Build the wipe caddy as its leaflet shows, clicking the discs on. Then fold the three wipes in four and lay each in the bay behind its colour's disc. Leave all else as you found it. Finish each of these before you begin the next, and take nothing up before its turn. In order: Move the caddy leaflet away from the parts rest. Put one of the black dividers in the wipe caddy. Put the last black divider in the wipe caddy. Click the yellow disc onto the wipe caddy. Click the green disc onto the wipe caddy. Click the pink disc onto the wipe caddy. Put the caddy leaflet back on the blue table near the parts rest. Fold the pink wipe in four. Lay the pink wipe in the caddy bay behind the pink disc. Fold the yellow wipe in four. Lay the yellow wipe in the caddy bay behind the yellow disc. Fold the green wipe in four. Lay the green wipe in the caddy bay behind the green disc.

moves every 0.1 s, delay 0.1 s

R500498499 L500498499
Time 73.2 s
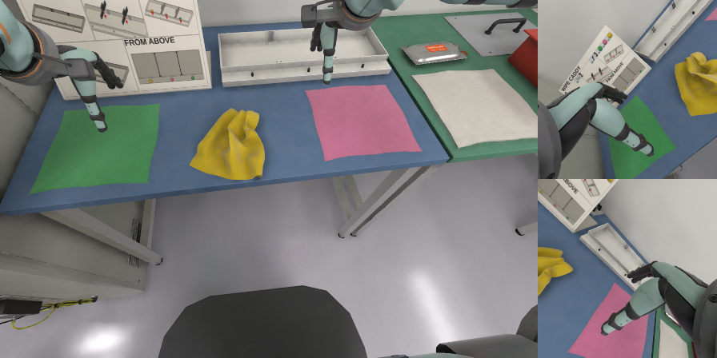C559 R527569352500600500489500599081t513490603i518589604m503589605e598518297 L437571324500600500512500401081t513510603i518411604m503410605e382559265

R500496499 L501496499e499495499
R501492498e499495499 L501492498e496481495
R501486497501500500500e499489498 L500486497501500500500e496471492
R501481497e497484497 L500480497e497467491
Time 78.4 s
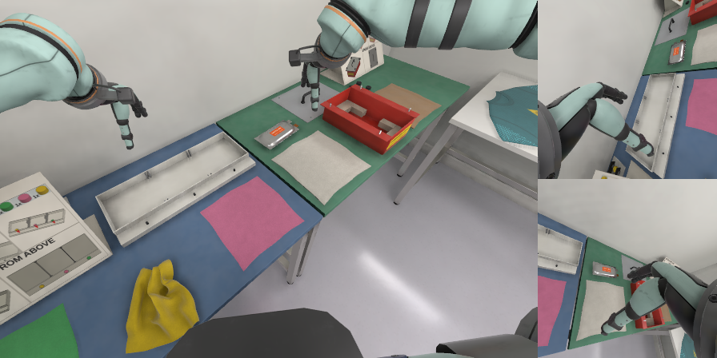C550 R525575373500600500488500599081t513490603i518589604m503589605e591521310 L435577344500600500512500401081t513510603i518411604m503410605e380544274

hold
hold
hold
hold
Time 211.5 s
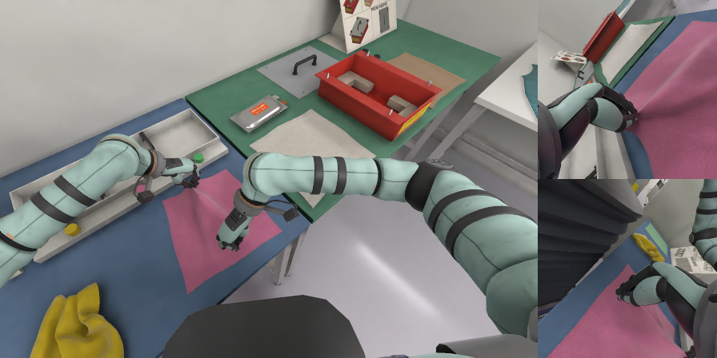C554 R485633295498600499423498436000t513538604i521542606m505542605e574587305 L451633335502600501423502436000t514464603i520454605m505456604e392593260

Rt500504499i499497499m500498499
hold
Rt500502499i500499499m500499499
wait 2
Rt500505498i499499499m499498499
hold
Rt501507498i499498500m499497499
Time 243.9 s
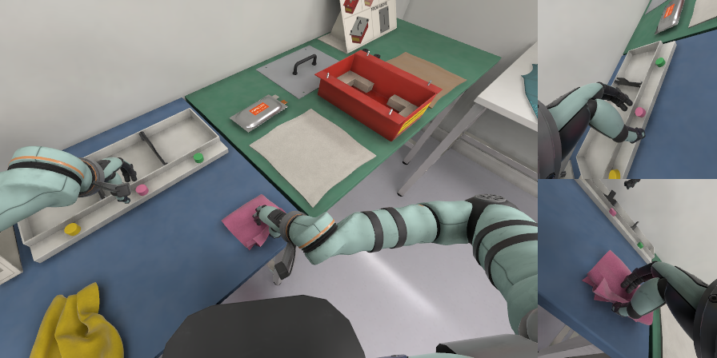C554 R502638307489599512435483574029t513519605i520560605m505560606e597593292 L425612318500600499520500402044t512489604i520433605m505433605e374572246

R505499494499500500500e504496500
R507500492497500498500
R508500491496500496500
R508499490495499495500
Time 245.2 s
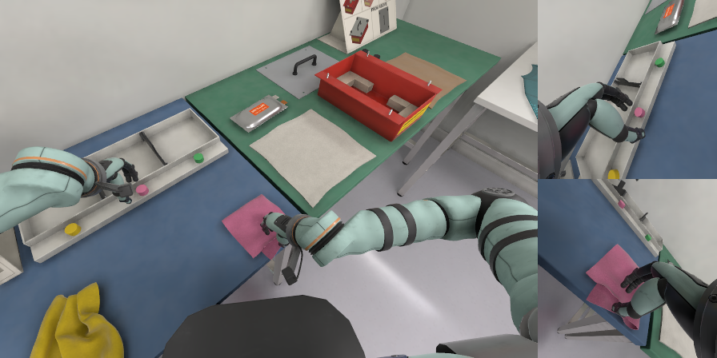C554 R507635302498600502434497575030t513518605i520561605m505561606e598588295 L429613319500600499521499402044t512489604i520433605m505433605e376575251

R505471512500495500500t500493500 L546505501501496500500
R509473522499490499500i500503500 L549505500500496500500
R512476532499485499500 L550505500500495500500
R514477538499483499500 L550505501500495500500
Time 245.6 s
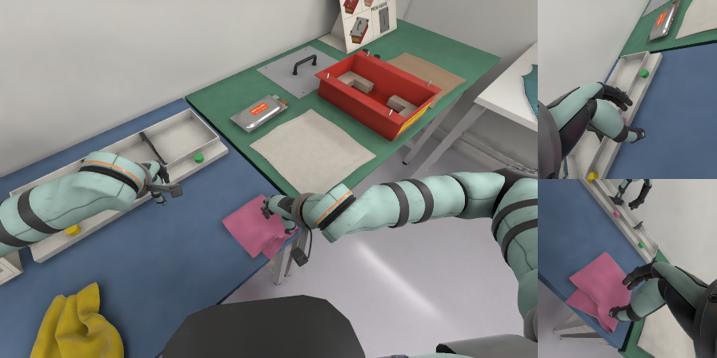C554 R511622311499600501423498564045t513510605i520568605m505568606e604573299 L451616319500600500529500404044t512489604i520433605m505433605e391586267

R516477539499482499500 L550505500500496500500
R517478538499482499500 L549505500500496500500
R518479537499482500500 L548505500500495500500
R518481533500483500500 L544505500501495500500
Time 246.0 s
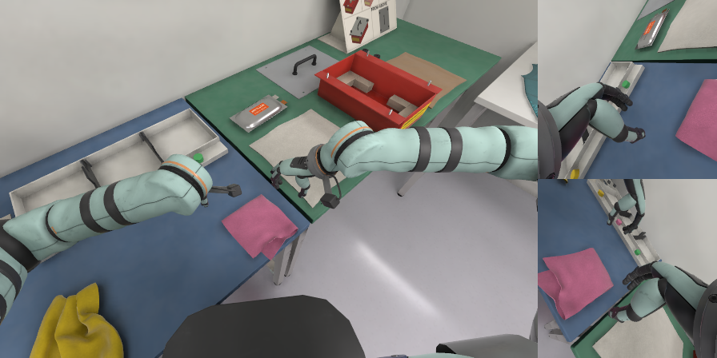C554 R517614327500600500410501544046t513510605i520568605m505568606e608557299 L470619320499600499535500406044t512489604i520433605m505433605e411592281

R516483528501485500500 L538504500501496499500
R512487519500489500500 L528502499500498499500
R507491512500493500500 L518501498500499500500e517497509
R503495505 L509499498e508495506
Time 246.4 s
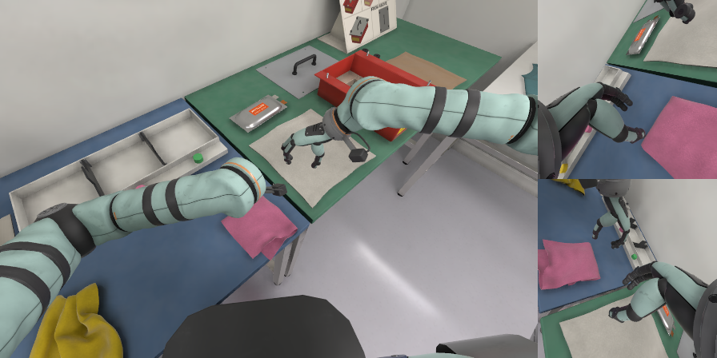C554 R523608338500600499403500525046t513510605i520568605m505568606e609553299 L485621321499600500539500408044t512489604i520433605m505433605e424592286

R500498500500499500500
L499497498500500499500
hold
hold
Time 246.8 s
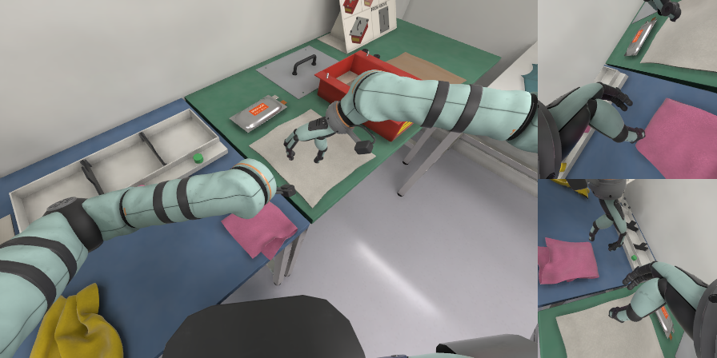C554 R524608339499600500403499523046t513510605i520568605m505568606e609553299 L487621321499600500540500408044t512489604i520433605m505433605e424592287

hold
hold
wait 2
R499499498 L499508499
L499519499
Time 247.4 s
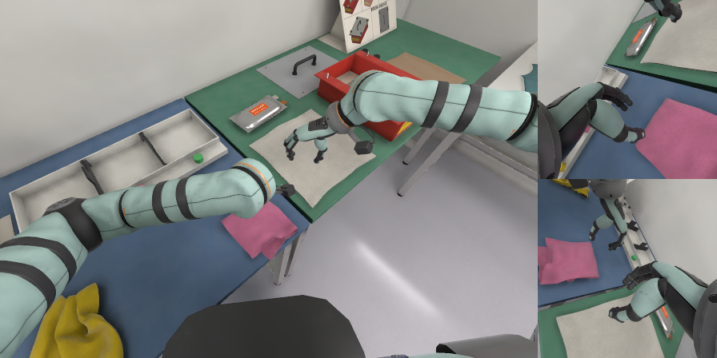C554 R524608339499600499403500523046t513510605i520568605m505568606e609553299 L487624321499600500540500408044t512489604i520433605m505433605e424593286

L499528498
R499498499 L500532498
L500528499
L499522499
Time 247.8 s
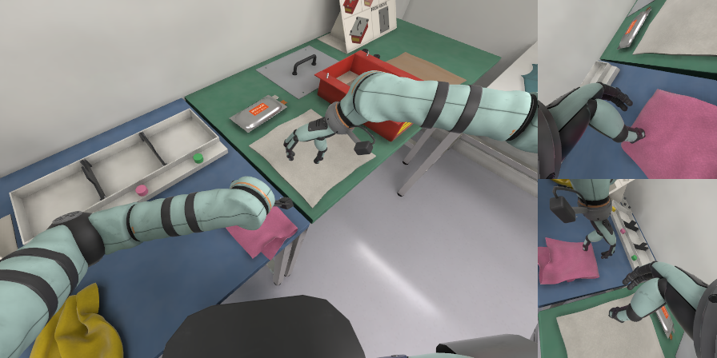C554 R523608339499600500403500523046t513510605i520568605m505568606e609553299 L487638321499600500540500408044t512489604i520433605m505433605e424597282

L499517498
L499512498
L499505499
hold
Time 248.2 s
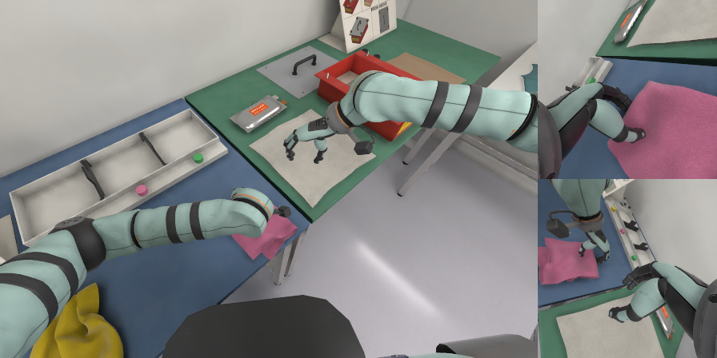C554 R523608339499600500403500523046t513510605i520568605m505568606e609553299 L487642321500600500540500408044t512489604i520433605m505433605e424599281

L499500499
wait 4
L499500499t501499500
hold
L499501499
hold
hold
hold
Lt500494500i500505500m500505500
L500500498t500488500i500511500m500511500
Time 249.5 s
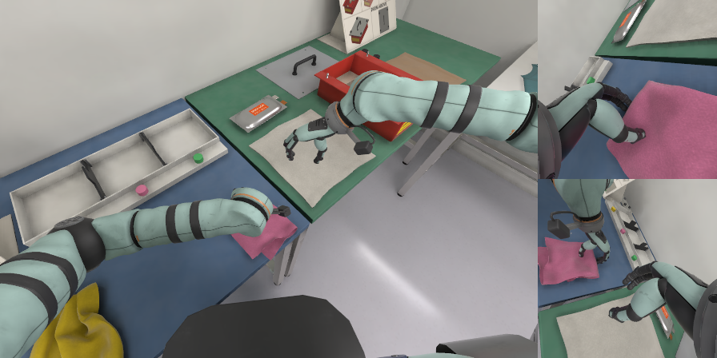C554 R523608339499600500403500523046t513510605i520568605m505568606e609553300 L487642321500600499540499408044t513489604i520433605m505433605e423599281

L500500497i500512500m500512500
L500501497t500491500i500512500m500512500
L500501497t501499499i500507500m500506500
Lt502487498i499504499m500504499
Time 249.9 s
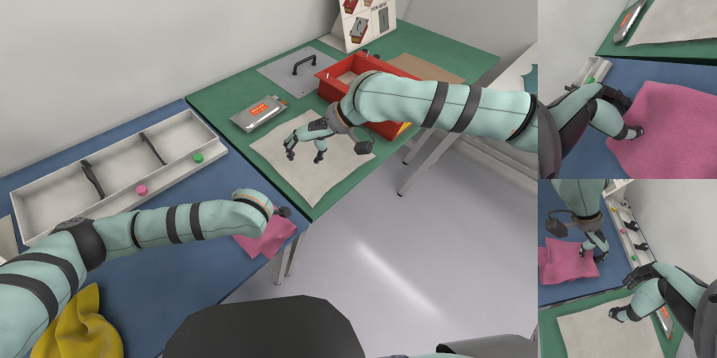C554 R523608339499600500403500523046t513510605i520568605m505568606e609553300 L487642320500600499540499408024t512483605i520447605m505447605e424599281

L499501498t503476493i498509497m499508496
L500501497t504468489i498512495m499512494
L500501497t503473490i498511496
L500500497i499509497m500508497
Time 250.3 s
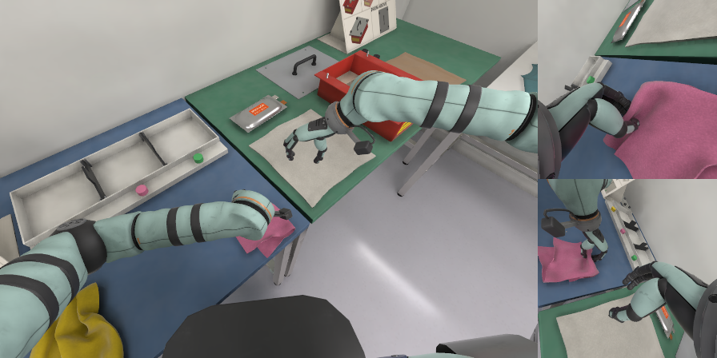C554 R523608339499600499403500523046t513510605i520568605m505568606e609553299 L488643319500600500540500408001t514467601i519452603m505453602e424600280

L500500496m500508497
L501501496t502483492i499511496m500509497
L501501496t501482492i498512495m499510496
L501501495i498513495
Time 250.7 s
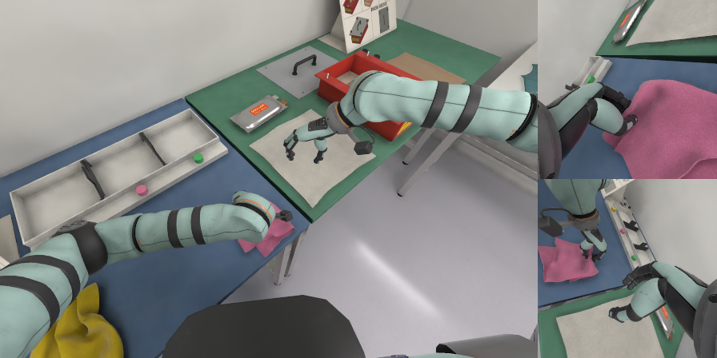C554 R524608339499600500403500523046t513510605i520568605m505568606e609553299 L488643319499600500540500408000t515466601i520452604m506454603e424600280

Lm499510496
Lt501481491
Lm500511495
L501502497t501482492i497513495
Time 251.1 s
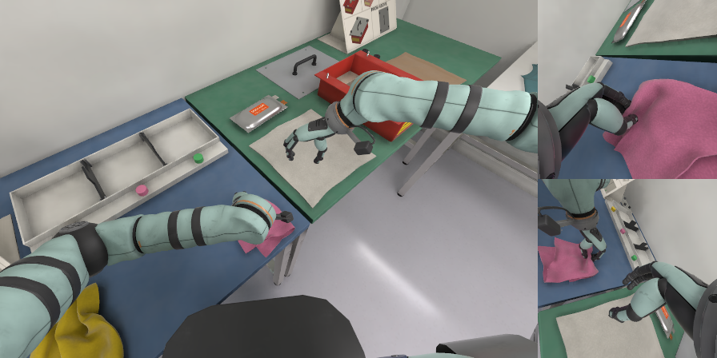C554 R524608339499600500403500523046t513510605i520568605m505568606e609553299 L488642318499600500540500408000t515465601i520452604m506454603e425600280

Lt500484493i497513496m498510496
Lt500485494i497512496m497509497
Lt500486494
Lt500487495i498511496m499508497
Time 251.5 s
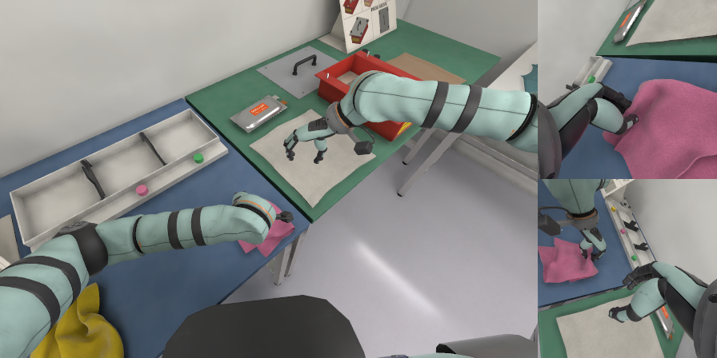C554 R524608339499600500403500523046t513510605i520568605m505568606e609553299 L488642318499600500540500408000t515466602i519452605m505454604e425600280

Lt500490497i499510497m500507498
L501502497
L501501497
L501500497t500489496m499508497
L501499497
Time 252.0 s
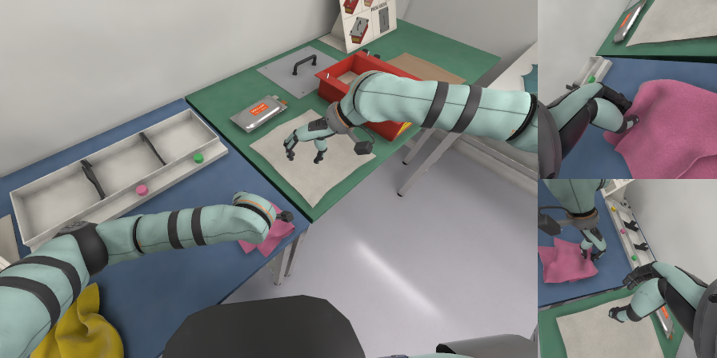C554 R524608339500600499403500523046t513510605i520568605m505568606e609553299 L488642318500600500540500408000t515467603i520453606m505455605e425600280

L501496498
L500491498
L500485498
L500480499
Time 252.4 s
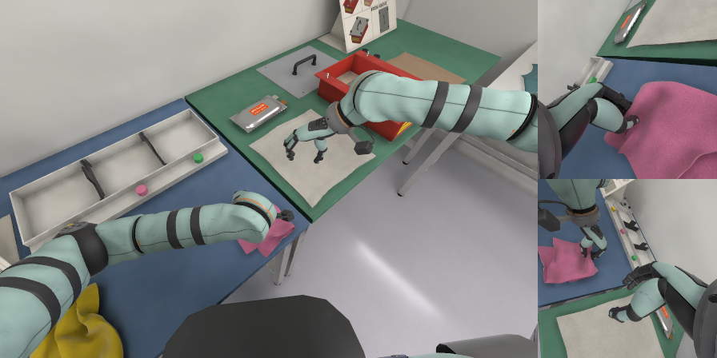C554 R523608339499600500403500523046t513510605i520568605m505568606e609553299 L488639317500600500540500408000t515467603i520453605m505456605e425601279

L499481499
L499486499
R499499499 L500491499
hold
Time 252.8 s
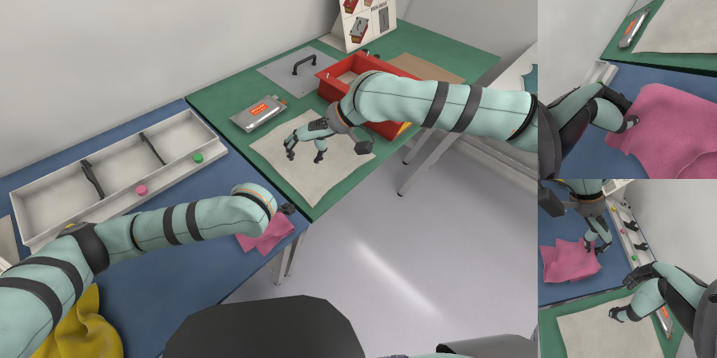C554 R523608339499600500403500523046t513510605i520568605m505568606e609553299 L488633318500600500540500408000t515467603i520453605m505456605e426601280

hold
hold
L497485501e500496505
L495471503e500493507
L490461506e494480515
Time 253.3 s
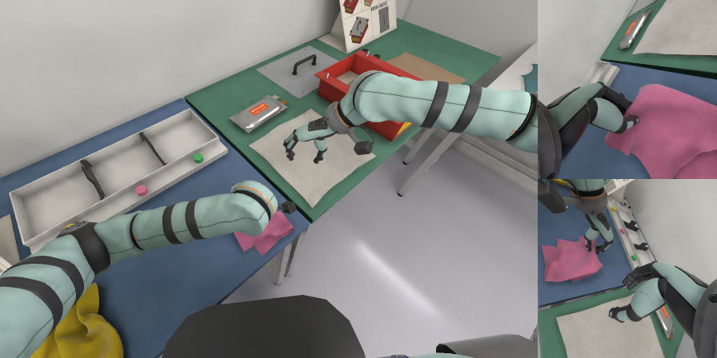C554 R523607339499600499403500523046t513510605i520568605m505568606e609553299 L488628318500600500540500408000t515467603i520453605m505456605e426599281

L484455508e482456527
L474458510e470444526
L464463512e462447514
L458467514e459453502
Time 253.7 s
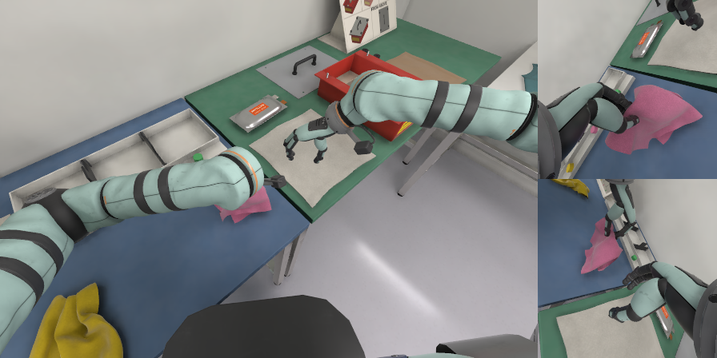C554 R523608339499600499403499523046t513510605i520568605m505568606e609553299 L479611322500600500540500408000t515467603i520453605m505456605e413578290

L456471514e461464493
L455475513500500501500e464481484
L454480513501500501500e468494479
L452485514502500502500e470500475
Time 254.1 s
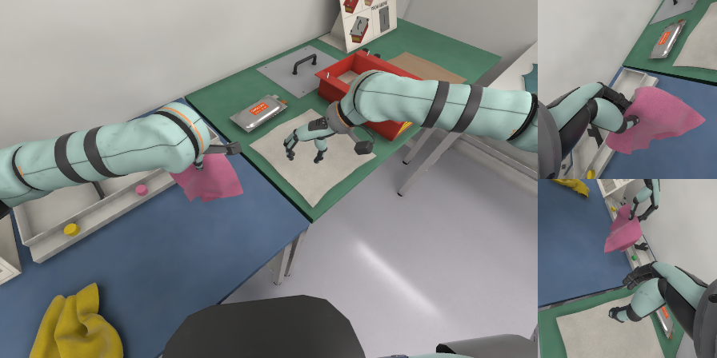C554 R524607339499600500403500523046t513510605i520568605m505568606e609553299 L459599329499600500540500408000t515467603i520453605m505456605e397568283

L451490514502499502500e473503474
L450493513503500502500e476506472
L450497513503500503500e479511471
L450499513504500504500e482508473
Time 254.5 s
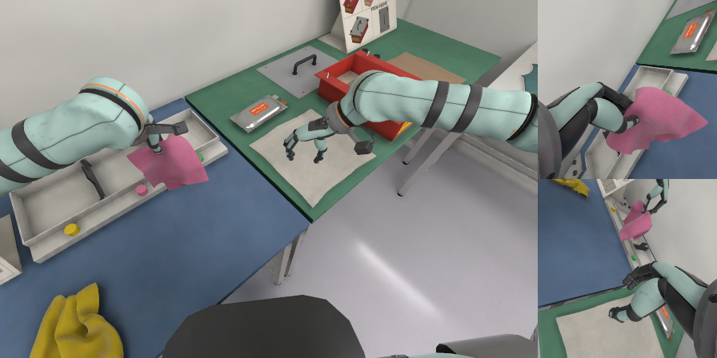C554 R524608339499600499403500523046t513510605i520568605m505568606e609553299 L437596335497600503539504408000t515467603i520453605m505456605e386570271

L450499513504500503500e483502474
L450499513503500503500
L452500512503500503500
L463509510503500503500
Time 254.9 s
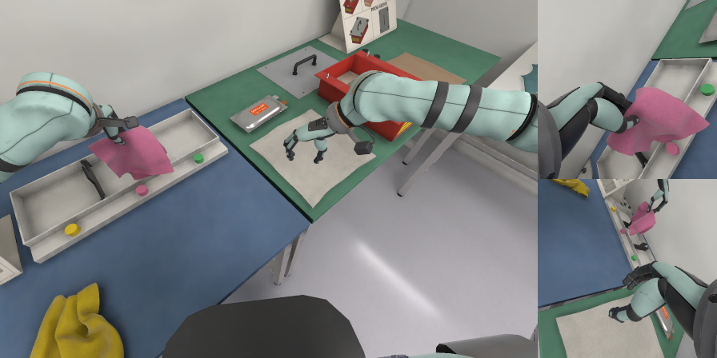C554 R524608339499600500403500523046t513510605i520568605m505568606e609553299 L415596342493599508539510408000t515467603i520453605m505456605e379570260

L475519509
L485526508
L492529507501500500500
L494529507502500501500
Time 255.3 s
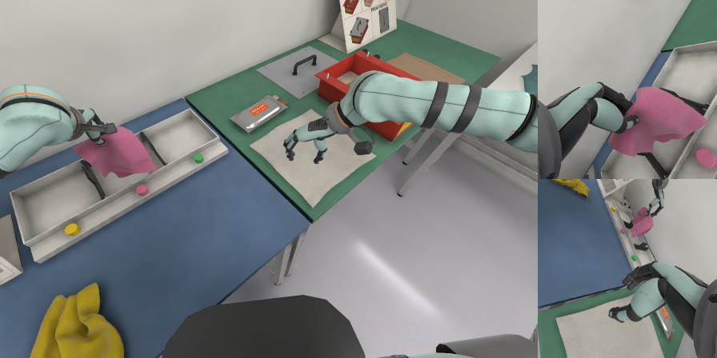C554 R524608339500600500403500523046t513510605i520568605m505568606e609553299 L404606346491599509539512409000t515467603i520453605m505456605e379575257

L493527508502500502500
L492526510504500503500
L490524512506500505500
L489524513508500506500
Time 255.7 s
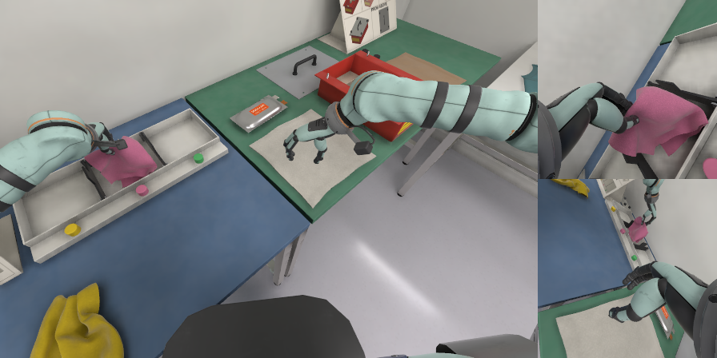C554 R524608339500600500403500523046t513510605i520568605m505568606e609553299 L399620352486598515538519410000t515467603i520453605m505456605e381581256

L489523514508500506500
L489521513507500505500
L490520511506500504500
L491519510504500503500
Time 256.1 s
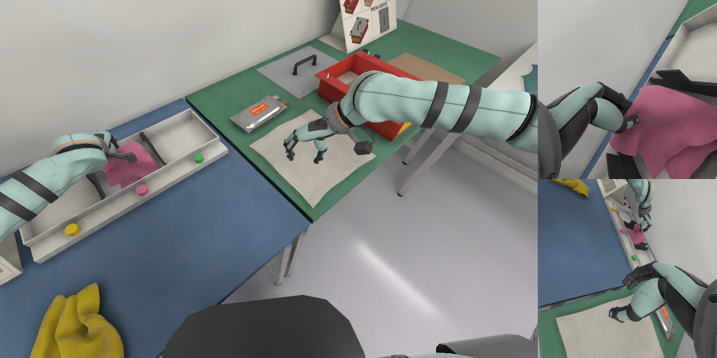C554 R524608339500600500403500523046t513510605i520568605m505568606e609553299 L394629357479595523536530412000t515467603i520453605m505456605e385587257

L492517509
L494514508
L495512506
L497506503
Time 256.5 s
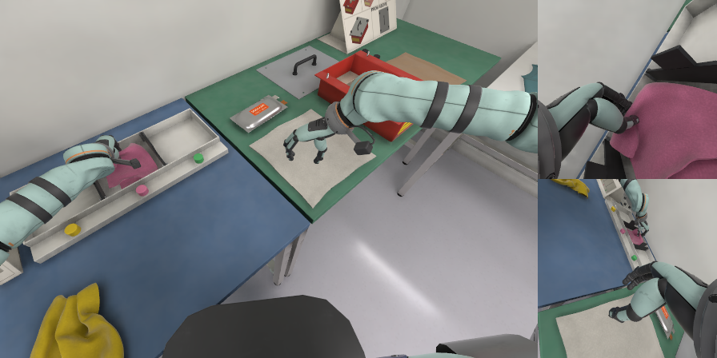C554 R524608339500600500403500523046t513510605i520568605m505568606e609553299 L390637362477594525536532412000t515467603i520453605m505456605e388590259

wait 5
L501498499
hold
hold
hold
Lt499494497i499504498m500501498
Lt498506500i500494500m501491500
